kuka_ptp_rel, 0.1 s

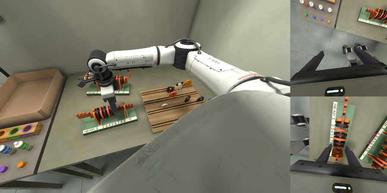R joints 79 29 -86 90 -100 89 -10, 493 -127 125, 0 0 -100, 94 -35 0, 56. L joints 116 64 -89 118 -68 106 -123, 360 280 344, 0 0 -100, 0 -100 0, 128. Torso joints 372. Base. Head -38 49. Camera 131 -48 588, 51 -40 -76, -61 -79 0

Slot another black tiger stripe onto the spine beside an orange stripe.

R: PTP_REL {A1 0.95, A2 1.12, A3 0.59, A4 0.91, A5 0.93, A6 1.23, A7 0.71}
